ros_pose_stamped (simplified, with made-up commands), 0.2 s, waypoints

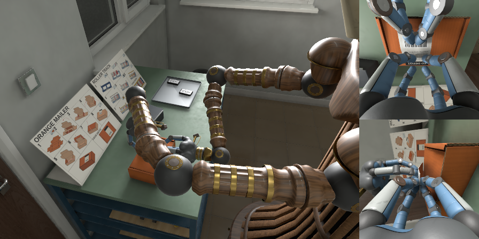R 699 -23 926, 99 -7 -14, -5 72 -69, 1, tips 0 -10 177, 11 0 179, 0 11 179, -10 1 178. L 775 -20 934, -1 -1 -100, -65 76 0, 29, tips 0 24 179, 24 0 179, 0 -24 179, -24 0 179. Base. Camera 410 681 1783, 20 -72 -67, -97 -25 -2
right_pose: {position: {x: 0.6991, y: -0.0229, z: 0.9264}, orientation: {x: -0.261, y: 0.710, z: -0.270, w: 0.596}}
right_gripper: {position: 0.0013}
right_thumb: {thumb_x: 0.0000, thumb_y: -0.0099, thumb_z: 0.1770}
right_index: {index_x: 0.0106, index_y: 0.0002, index_z: 0.1788}
right_middle: {middle_x: 0.0002, middle_y: 0.0110, middle_z: 0.1788}
right_ring: {ring_x: -0.0105, ring_y: 0.0007, ring_z: 0.1778}
left_pose: {position: {x: 0.7747, y: -0.0196, z: 0.9343}, orientation: {x: 0.348, y: -0.938, z: 0.002, w: 0.005}}
left_gripper: {position: 0.0293}
left_thumb: {thumb_x: 0.0000, thumb_y: 0.0245, thumb_z: 0.1793}
left_index: {index_x: 0.0243, index_y: 0.0002, index_z: 0.1787}
left_middle: {middle_x: 0.0000, middle_y: -0.0244, middle_z: 0.1790}
left_ring: {ring_x: -0.0242, ring_y: 0.0003, ring_z: 0.1791}
base: {forward: 0.0000, left: 0.0000, turn_left: 0.000}

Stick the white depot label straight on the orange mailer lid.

right_pose: {position: {x: 0.6996, y: -0.0239, z: 0.9240}, orientation: {x: -0.262, y: 0.708, z: -0.272, w: 0.597}}
right_gripper: {position: 0.0000}
right_thumb: {thumb_x: -0.0010, thumb_y: 0.0041, thumb_z: 0.1680}
right_index: {index_x: -0.0094, index_y: 0.0018, index_z: 0.1658}
right_middle: {middle_x: 0.0021, middle_y: -0.0089, middle_z: 0.1657}
right_ring: {ring_x: 0.0114, ring_y: 0.0007, ring_z: 0.1629}
left_pose: {position: {x: 0.7750, y: -0.0270, z: 0.9177}, orientation: {x: 0.348, y: -0.938, z: -0.001, w: 0.001}}
left_gripper: {position: 0.0296}
left_index: {index_x: 0.0248, index_y: 0.0002, index_z: 0.1790}
left_middle: {middle_x: 0.0000, middle_y: -0.0248, middle_z: 0.1792}
left_ring: {ring_x: -0.0244, ring_y: 0.0003, ring_z: 0.1793}
base: {forward: -0.0002, left: 0.0001, turn_left: -0.001}
